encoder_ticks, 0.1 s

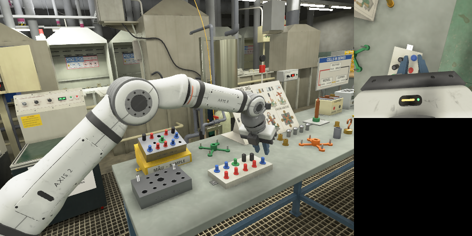R joints 16 46 61 9 46 159, 820 -210 79, 47 1 -88, 1 -100 0, 24. Torso joints 385. Base. Camera 139 -493 415, 66 71 -26, 71 -70 -9
2224,2571,2739,2149,2572,3856,24,385,0,0,2048

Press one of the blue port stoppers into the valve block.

2225,2590,2729,2149,2569,3861,24,385,0,0,2048
